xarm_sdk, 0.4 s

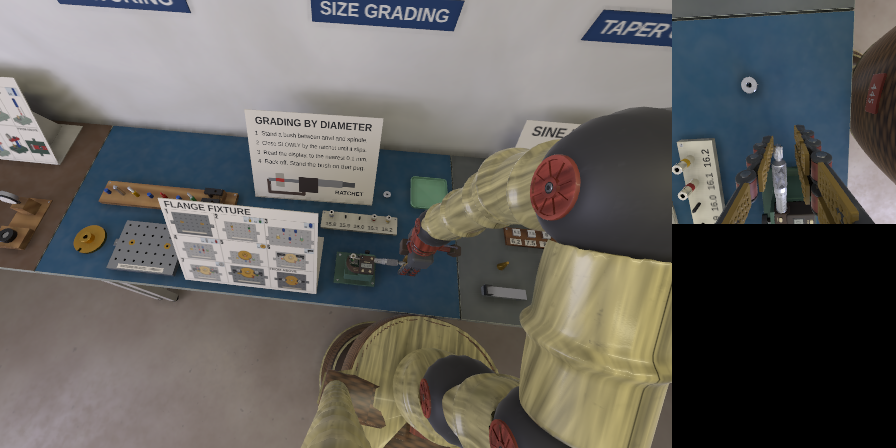R 334 76 93, 0 0 -100, -99 -16 0, 27. Camera 33 209 941, 40 11 -91, 27 -96 0
arm.set_servo_cartesian([333.9, 76.5, 93.2, -179.9, 0.3, -81.1])
arm.set_gripper_position(175)

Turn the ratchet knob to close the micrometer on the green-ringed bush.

arm.set_servo_cartesian([332.1, 76.6, 83.0, -180.2, 0.3, -81.0])
arm.set_gripper_position(170)
